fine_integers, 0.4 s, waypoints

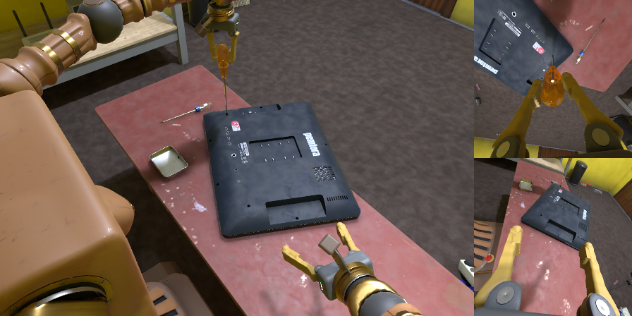R 434 -180 220, 26 84 -47, 96 -25 9, 100. L 619 385 270, 1 0 -100, -53 85 -1, 31. Camera 111 -383 846, 39 55 -74, 81 -59 -1
43411,-17967,21977,-17755,-14542,-11543,10000,61921,38516,27021,-8698,30038,-52,3138

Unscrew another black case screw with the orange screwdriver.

43410,-17974,21968,-17750,-14550,-11532,10000,62148,38318,27045,-1873,31266,103,2193
